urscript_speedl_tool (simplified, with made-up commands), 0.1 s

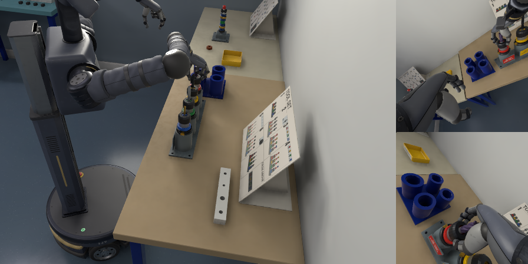R 36 765 1298, -1 100 1, 95 0 30, 42, tips 14 18 124, 25 74 125, 6 75 125, -10 42 56, -22 41 51. L -184 634 1550, 0 100 0, -100 0 -5, 46, tips 15 -16 124, 24 -77 125, 6 -78 125, -10 -40 66, -21 -39 59. Base. Camera 937, 4 65 76, 100 -6 0

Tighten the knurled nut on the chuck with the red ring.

right: speedl(in_tool([0.000, 0.000, 0.000, 0.01, -0.03, 1.99]), a=5)
right: rq_move(182)
right: set_thumb([0.000, 0.000, 0.000])
right: set_index([0.000, 0.000, 0.000])
right: set_middle([0.000, 0.000, 0.000])
right: set_ring([0.000, 0.000, 0.000])
right: set_little([0.000, 0.000, 0.000])
left: speedl(in_tool([0.000, 0.000, 0.000, 0.00, 0.00, 0.00]), a=5)
left: rq_move(131)
left: set_thumb([0.000, 0.000, 0.000])
left: set_index([0.000, 0.000, 0.000])
left: set_middle([0.000, 0.000, 0.000])
left: set_ring([0.000, 0.000, 0.000])
left: set_little([0.000, 0.000, 0.000])
set_base([0.000, 0.000, 0.00])
